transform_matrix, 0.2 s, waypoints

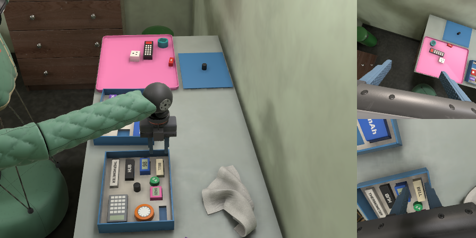R 735 -553 79, 0 0 -100, 100 -8 0, 37. L 583 384 479, 43 0 -90, 0 -100 0, 110. Base. Camera 659 -1447 966, 12 75 -65, 99 -14 2
right matrix: 0.079 0.997 0.001 0.735 0.997 -0.079 0.001 -0.553 0.001 0.001 -1.000 0.079; gripper: 0.037
left matrix: 0.902 0.000 0.433 0.583 -0.001 -1.000 0.003 0.384 0.433 -0.003 -0.902 0.479; gripper: 0.110
base: 0.000 0.000 0.000

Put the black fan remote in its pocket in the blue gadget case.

right matrix: 0.082 0.997 -0.001 0.738 0.997 -0.082 0.002 -0.496 0.002 -0.001 -1.000 0.082; gripper: 0.054
left matrix: 0.902 0.000 0.433 0.583 -0.001 -1.000 0.003 0.384 0.433 -0.003 -0.901 0.479
